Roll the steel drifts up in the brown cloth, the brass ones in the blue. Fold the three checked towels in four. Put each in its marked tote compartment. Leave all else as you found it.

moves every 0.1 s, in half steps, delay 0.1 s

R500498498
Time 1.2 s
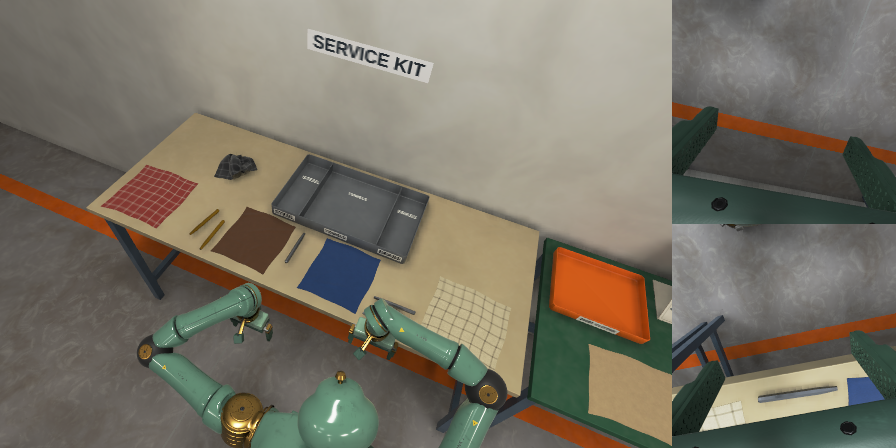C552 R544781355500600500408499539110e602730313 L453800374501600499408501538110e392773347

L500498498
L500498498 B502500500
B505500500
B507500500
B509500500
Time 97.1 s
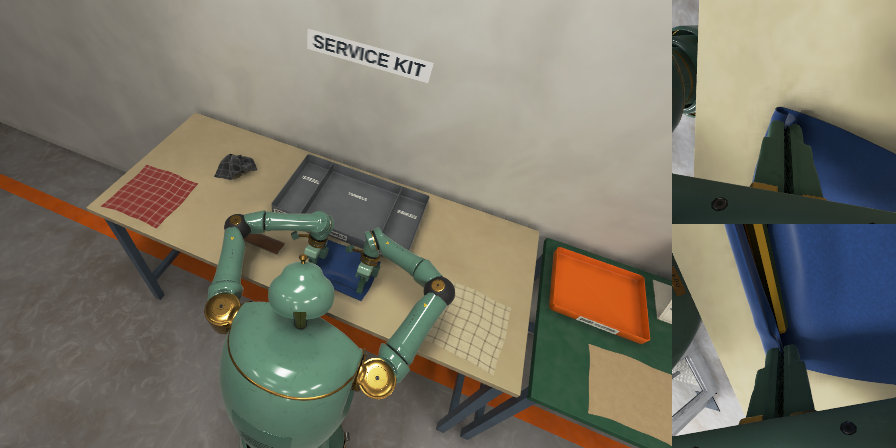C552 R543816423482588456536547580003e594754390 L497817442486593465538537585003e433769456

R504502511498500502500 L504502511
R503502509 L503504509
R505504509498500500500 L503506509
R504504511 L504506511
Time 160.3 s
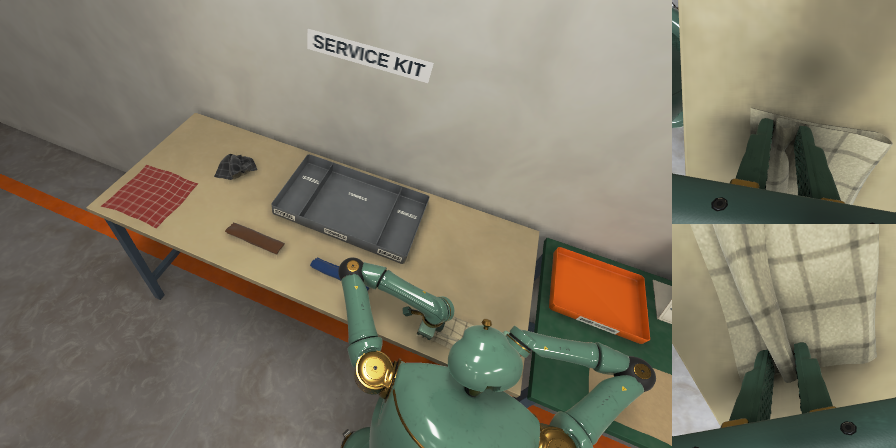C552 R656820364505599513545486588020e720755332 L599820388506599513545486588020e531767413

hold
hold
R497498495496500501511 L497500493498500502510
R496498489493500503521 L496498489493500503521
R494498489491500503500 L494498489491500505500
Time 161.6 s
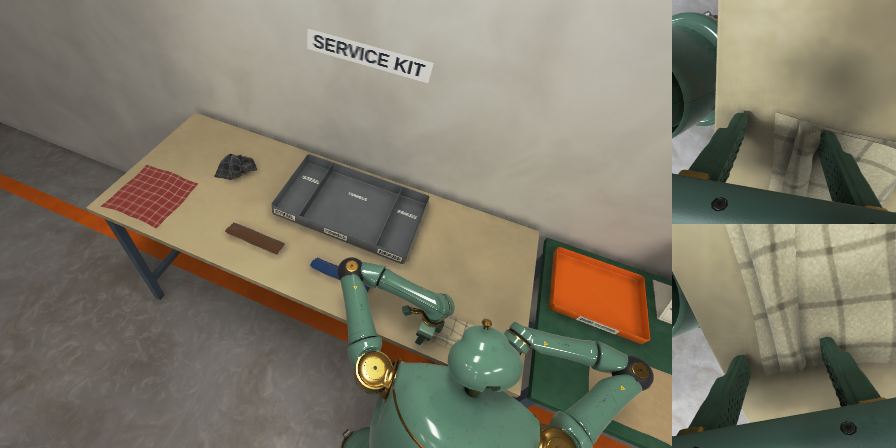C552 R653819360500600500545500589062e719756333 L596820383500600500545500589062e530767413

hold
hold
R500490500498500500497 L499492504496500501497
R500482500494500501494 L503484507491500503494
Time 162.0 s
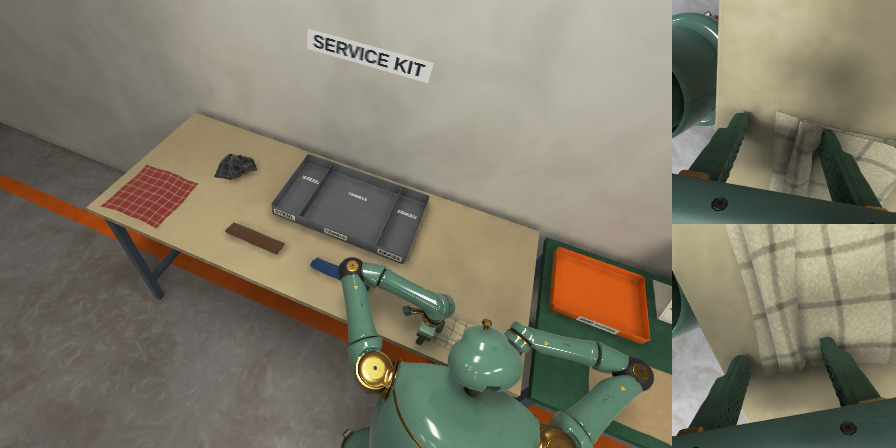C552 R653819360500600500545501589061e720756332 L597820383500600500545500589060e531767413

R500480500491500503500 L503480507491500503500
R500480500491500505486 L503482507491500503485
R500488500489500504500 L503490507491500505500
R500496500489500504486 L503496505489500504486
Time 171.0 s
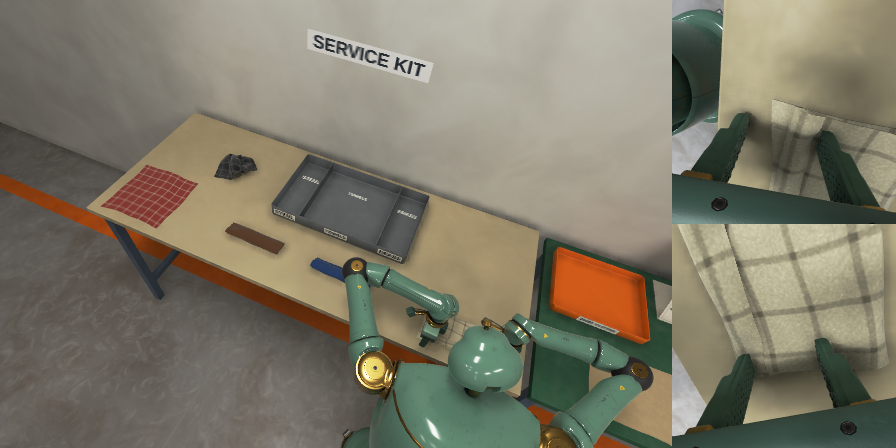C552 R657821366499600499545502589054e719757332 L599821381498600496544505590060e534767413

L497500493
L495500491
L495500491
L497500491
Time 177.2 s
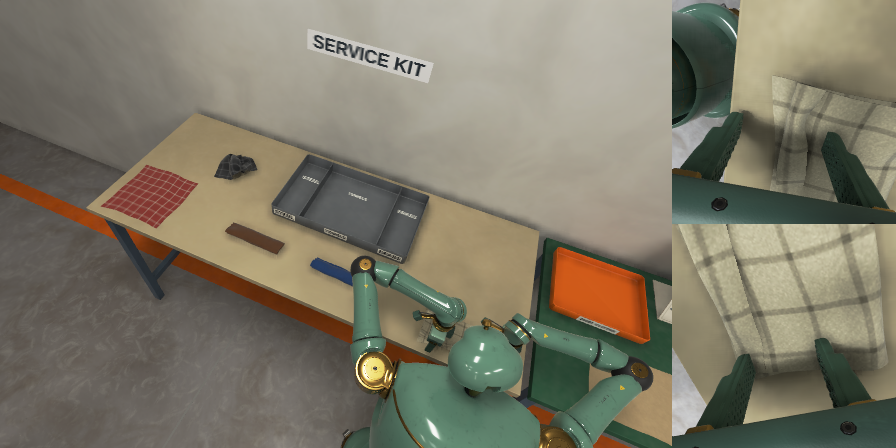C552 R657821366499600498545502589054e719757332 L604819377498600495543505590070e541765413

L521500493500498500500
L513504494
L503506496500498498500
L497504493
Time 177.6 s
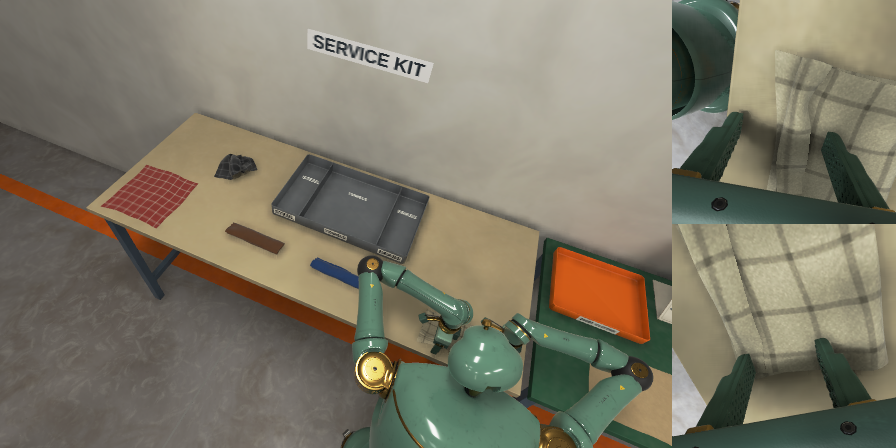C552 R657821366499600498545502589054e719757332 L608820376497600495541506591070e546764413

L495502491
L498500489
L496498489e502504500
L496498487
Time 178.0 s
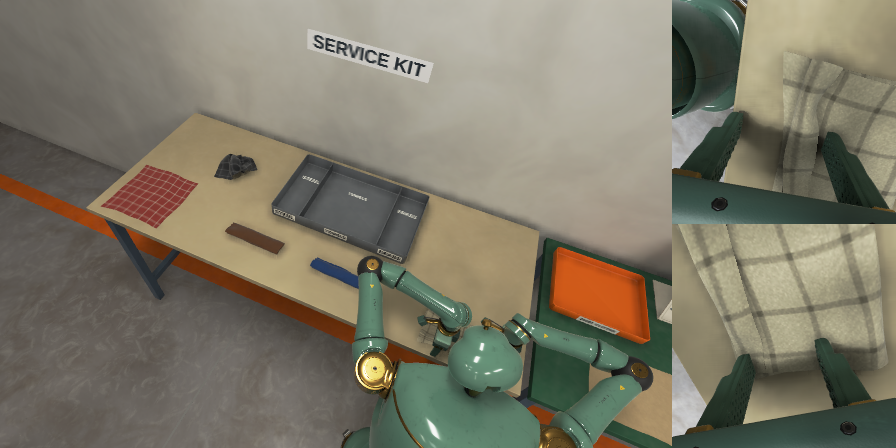C552 R657821366499600498545502589054e719757332 L608820374498600495540505591070e546764413

L496500489
L497498491
L499494494
L499492496
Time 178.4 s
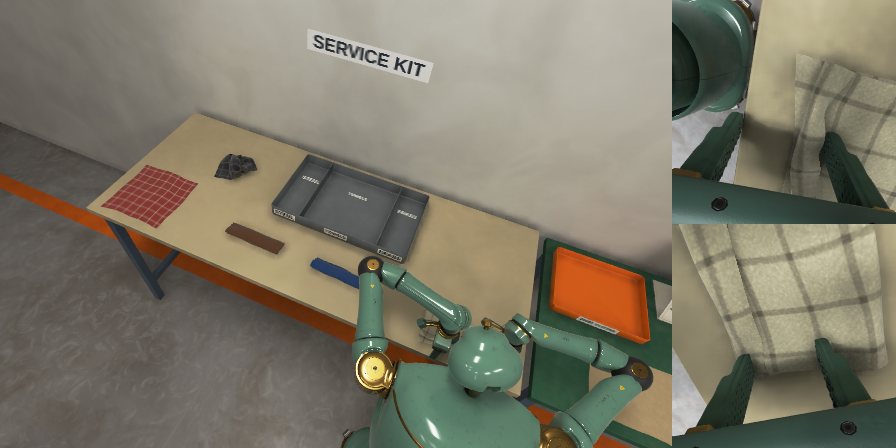C552 R657821366499600498545502589054e719757332 L607820372498600495540505591070e547765413

L499494496
hold
L498498498
hold
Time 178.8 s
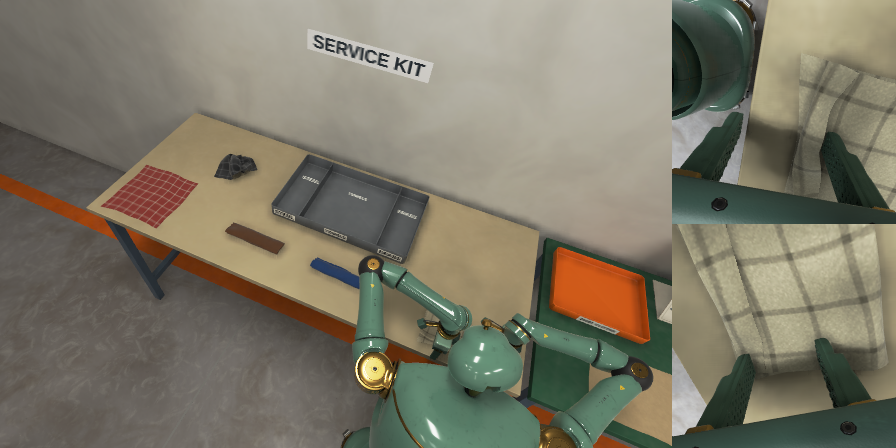C552 R657821366499600498545502589054e719757332 L607819371498600495540505591070e547764413

hold
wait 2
L500498498500500502497
L500494498498500502500
L500492498498500500497
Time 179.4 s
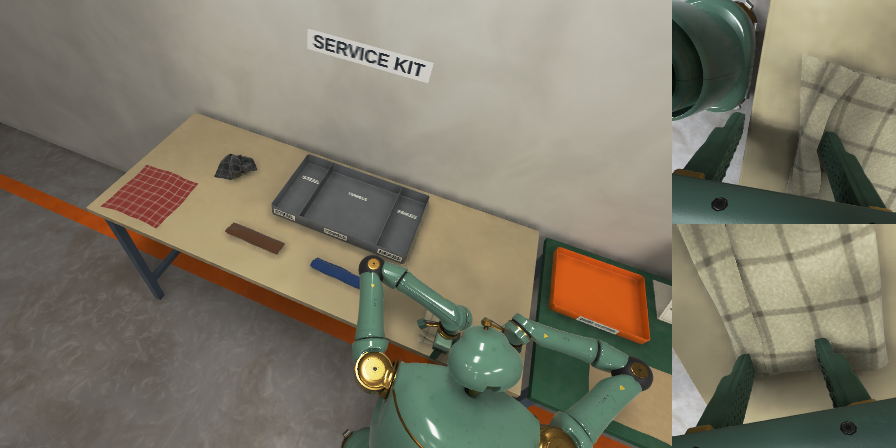C552 R657821366499600498545502589054e719757332 L606819371497600495540506591067e547763413

L498494498498500500493
L499496496498500502500
L499496494498500502496
L497496491
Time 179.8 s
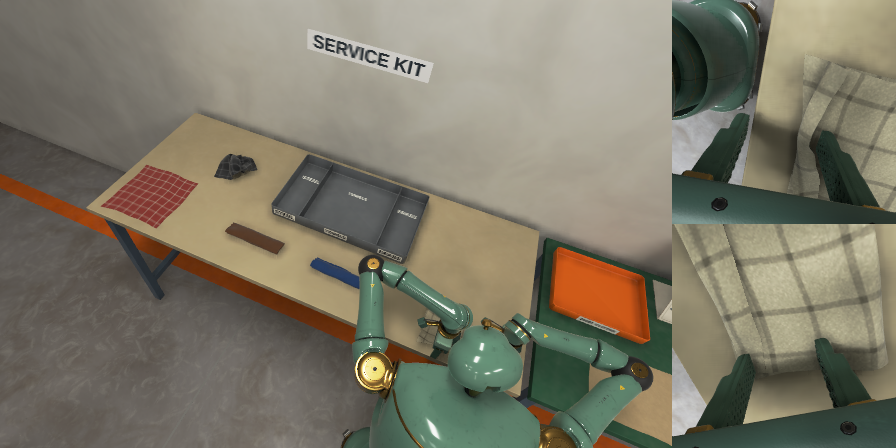C552 R657821366499600498545502589054e719757332 L606818370497600493540508591056e547762413

L497498491498500500496
L497500493498500502500
L497500493498500502496
L497500491
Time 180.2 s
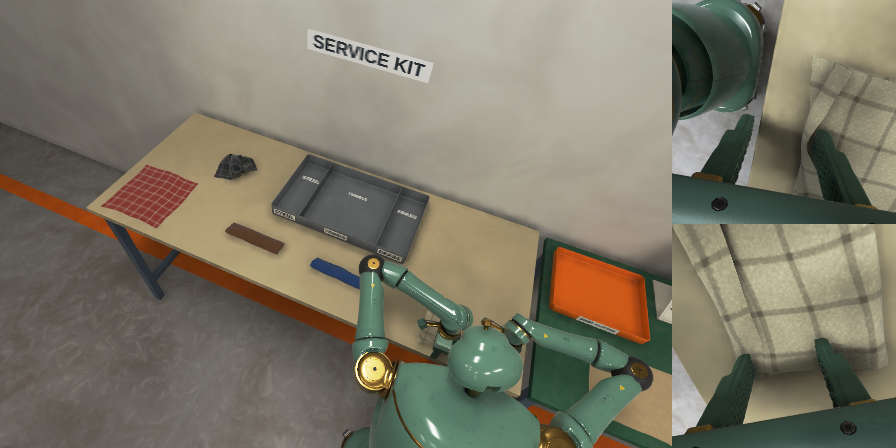C552 R657821366499600498545502589054e719757332 L606817369496600492540509591048e547762413

L497502491498500500500
hold
hold
hold
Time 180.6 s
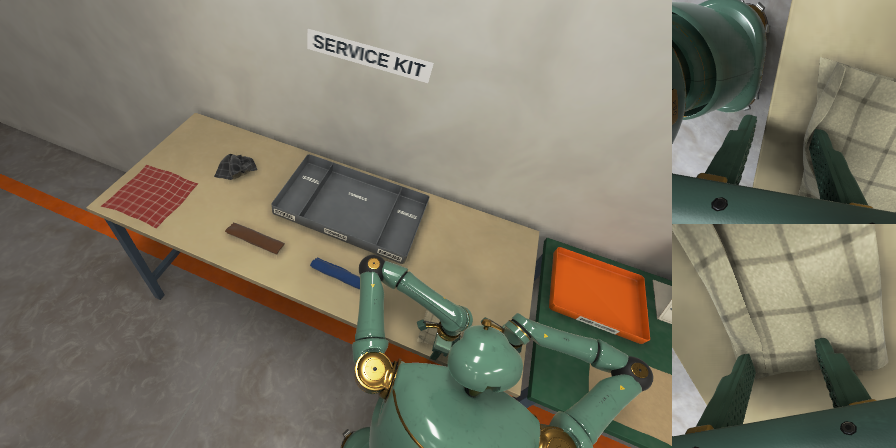C552 R657821366499600498545502589054e719757332 L605818368496600491540510591048e547762413

hold
L499502496498500502496
L497506493498500502492
L497506493
L497506493498500500500
L492506497
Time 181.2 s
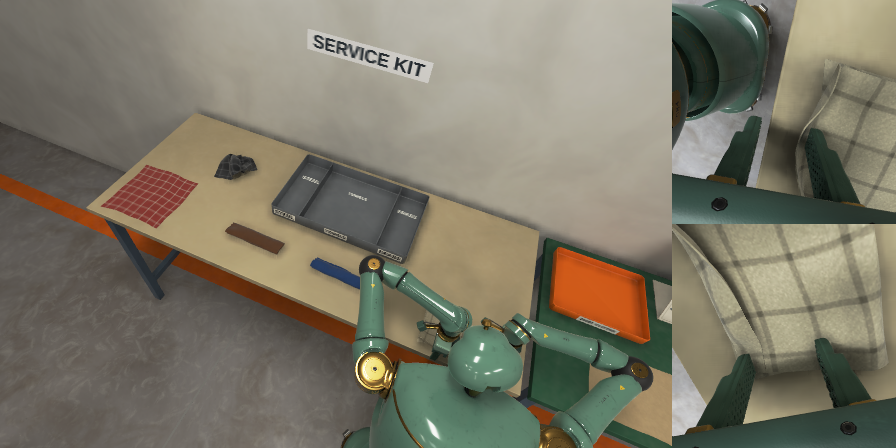C552 R657821366499600498545502589054e719757332 L605819367496599490540511591040e547763413

L486506500
L481504503
L481500507
L478500509
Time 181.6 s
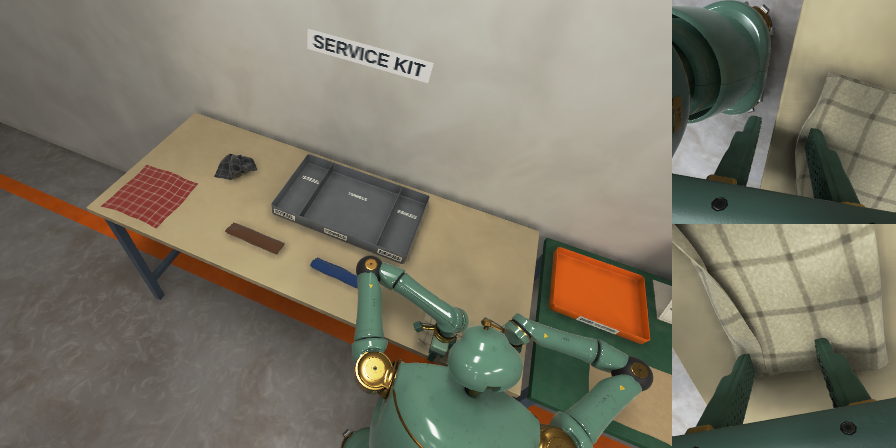C552 R657821366499600498545502589054e720757332 L602820367496599489540512591040e544765413

L478500509
L478500509
L480498511
L480500509
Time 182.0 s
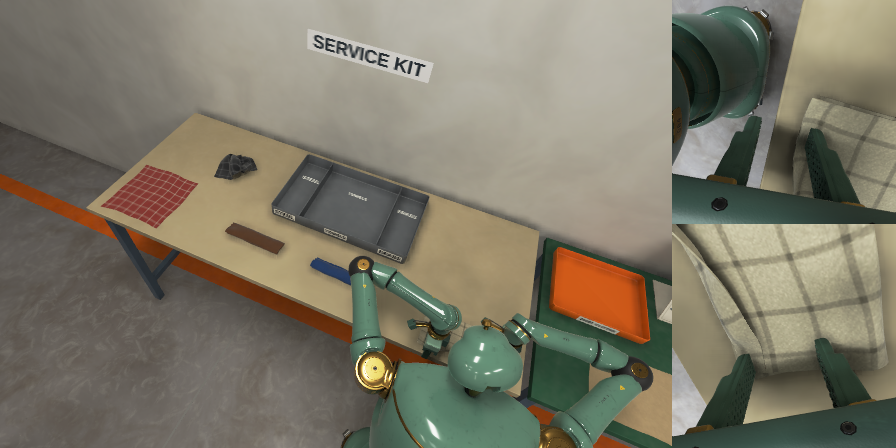C552 R657821366499600498545502589054e720757332 L597820369496599489540512591040e538765413

L480500509
L478500509500500502500
L478498509
L480498509e476508496
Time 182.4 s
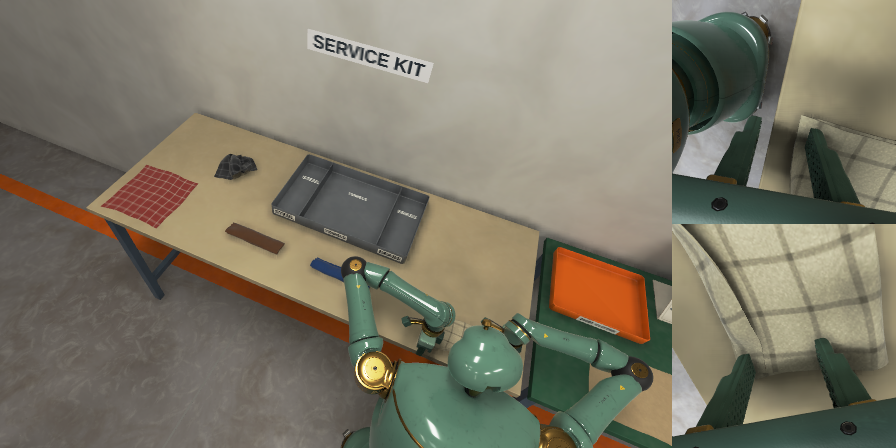C552 R657821366499600498545502589054e720757332 L593820371496599489540512591040e532765413

L480498509
L480498509
L484494510
L486490510
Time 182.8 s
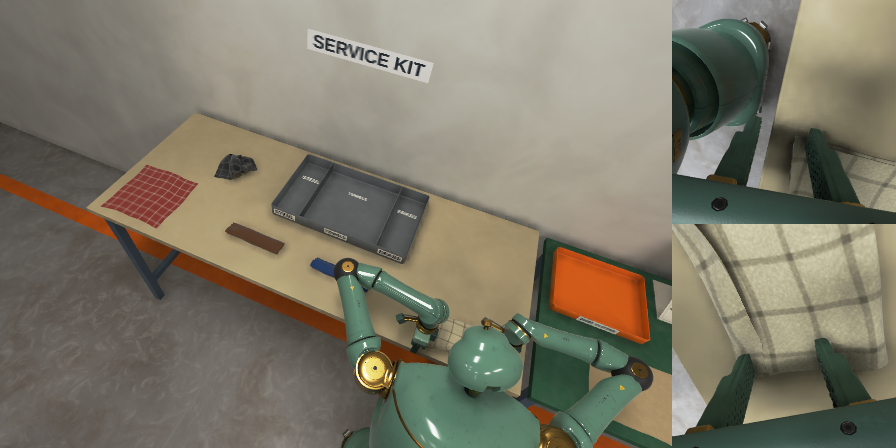C552 R657821366499600498545502589054e720757332 L589820373495599488540512591040e526766412

L486488510
L492484513502500500500
L499478518504500499500
L503474521504500499500
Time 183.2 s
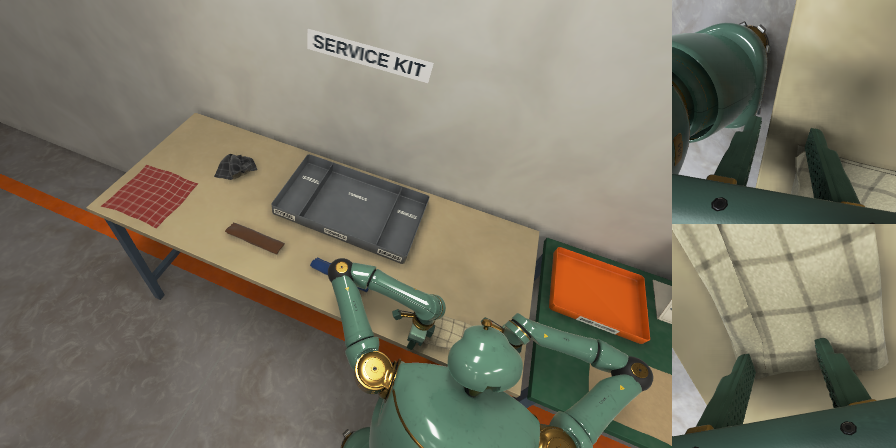C552 R657821366499600498545502589054e720757332 L586817376496599489540512591040e522765410

L503476521504500499500
L502484512
L501494504
hold
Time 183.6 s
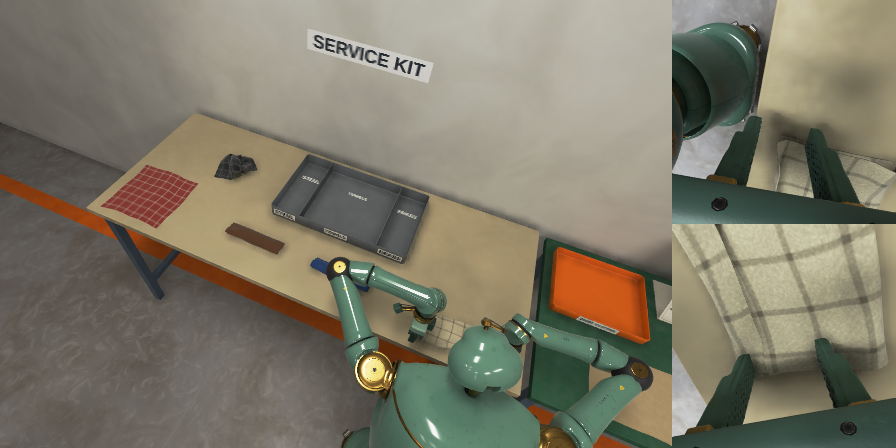C552 R657821366499600498545502589054e720757332 L587812380497600492540509591040e521762410

hold
L520506511504500499505
L541514525507500497509
L548516528507500497500
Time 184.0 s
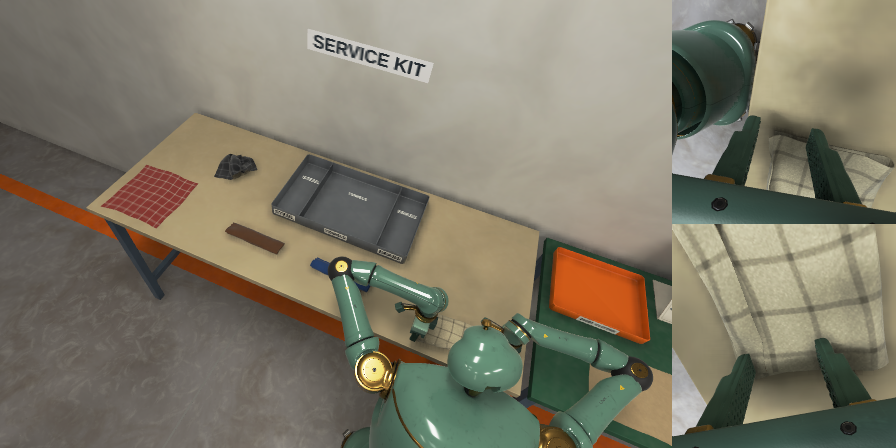C552 R657821366500600498545502589054e720757332 L590813382497600494540507591049e522762410

L548516528507500497505
L548516528509500497500
L545516525509500497500
L529518511
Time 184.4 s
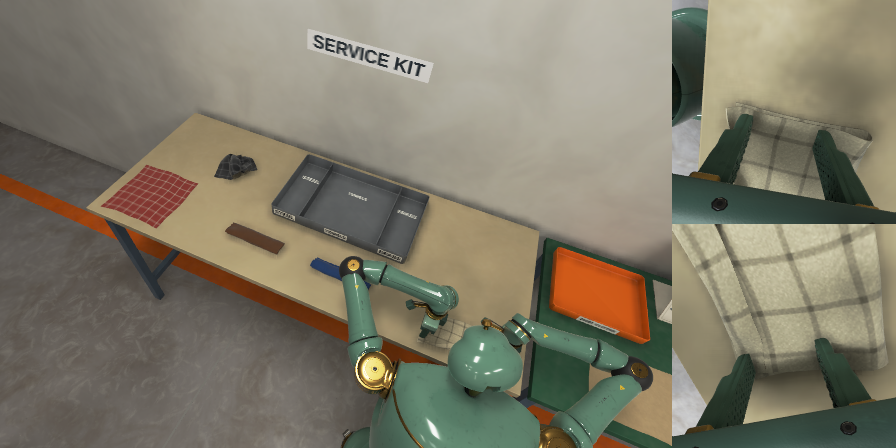C552 R657821366499600498545502589054e719757332 L600817388499600499540502592054e531764412

L511522496
L500516490
L496506487
L494500485
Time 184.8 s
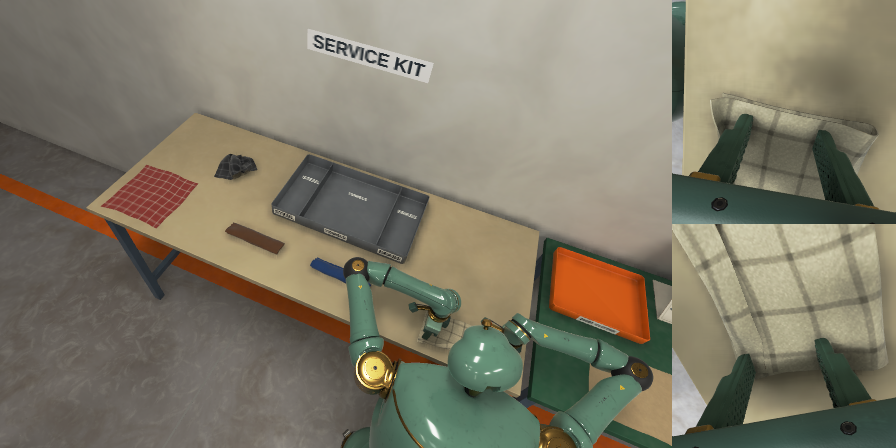C552 R657821366499600498545502589054e719757332 L602821387499600500540500592054e535767413

L494498485
L494498485
L494500487
L497502491
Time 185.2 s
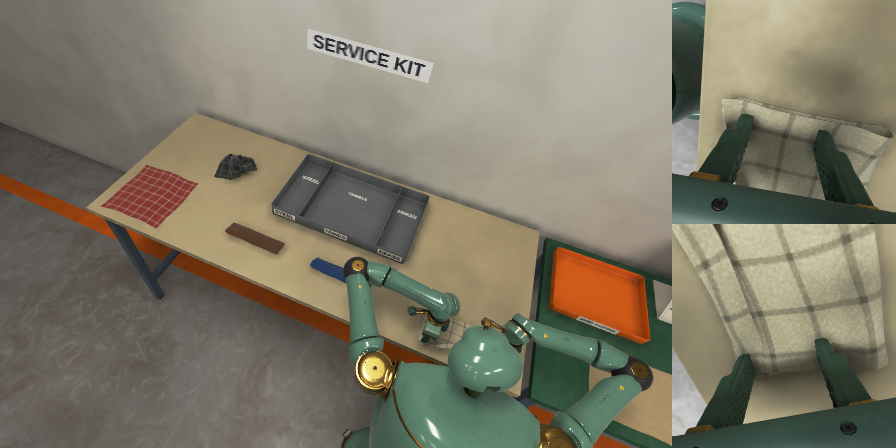C552 R657821366499600498545502589054e720757332 L601821384500600500540500592054e535766413

L499504496
L500504498
L500504500
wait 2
R498498500500500500500
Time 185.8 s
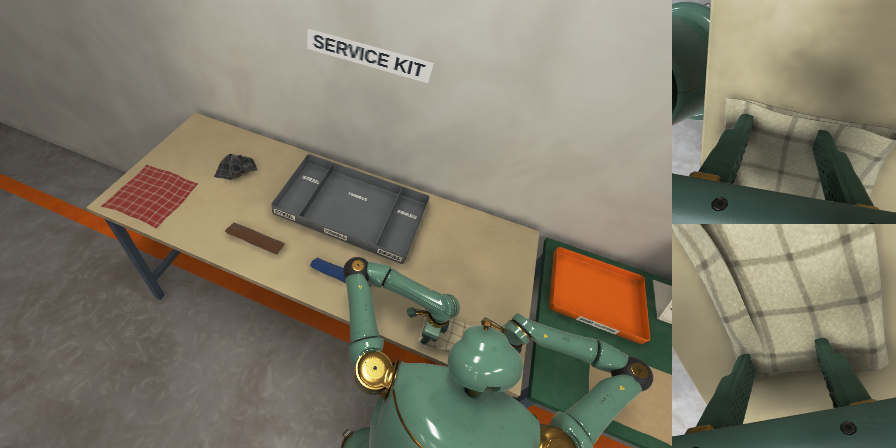C552 R657821366499600498545502589054e720757332 L601821383500600500540500592054e535767413

R498490500
R498484500502500500500
R494482501 L500504498
R471484502
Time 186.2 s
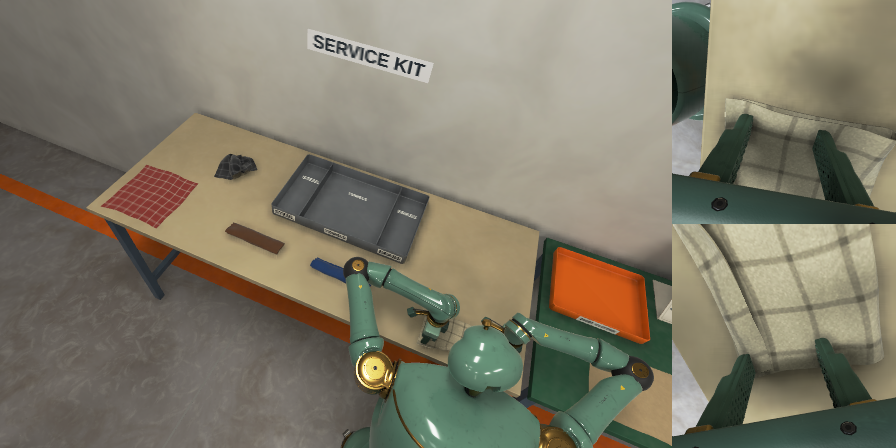C552 R657819366499600499545501589054e719756332 L601821383499600500540500592054e535767413

R445488503496500501500
R433488504494500501500 L498504500
R437490502493500503500
R462494500
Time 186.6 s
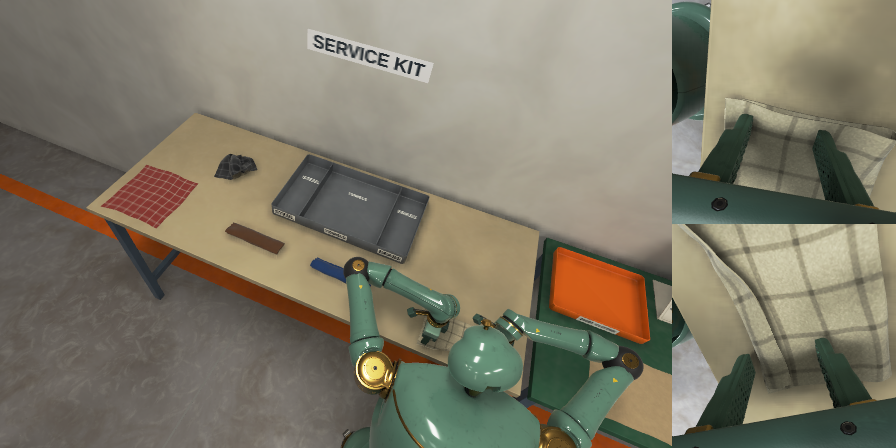C552 R647816367499600497545503589054e713754340 L601821383499600500540500592054e535767413

hold
R498498500
hold
R498502498
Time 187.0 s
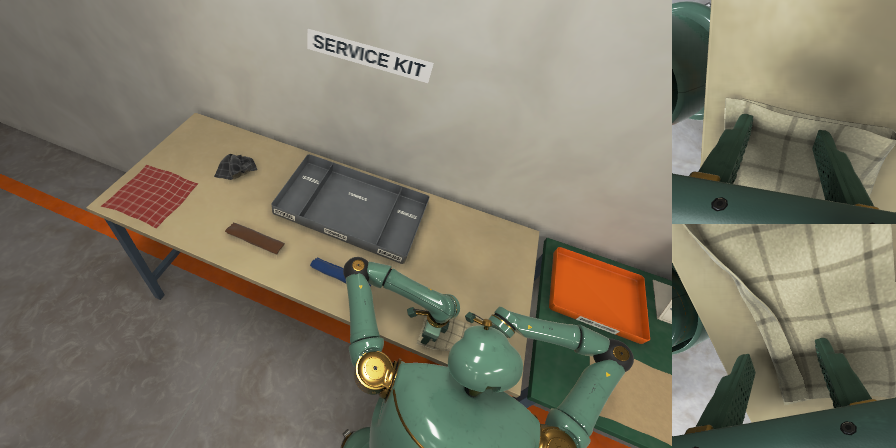C552 R642815367498600495545505589054e710754344 L601821383500600500540500592054e535767413

R487510492502496511500
R474520488503494519500
R480520487502496512500
R491514491
